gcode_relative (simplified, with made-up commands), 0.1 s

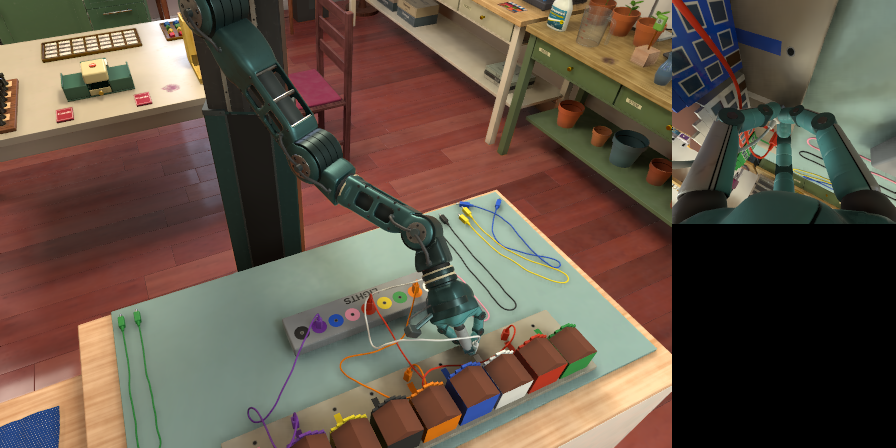R 504 499 892, 19 43 -88, -97 -3 -22, 1, tips 0 -13 152, 0 0 149, -11 6 152. Base. Camera 1017 252 1708, -72 -1 -70, -2 100 0

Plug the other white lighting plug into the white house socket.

G91 G1 X-0.1 Y0.0 Z0.6 A0.0 B0.0 C0.0 S1.1
M100 (thumb) 0.0 -9.6 4.0
M100 (index) 13.0 7.5 6.0
M100 (middle) -11.5 6.5 6.0
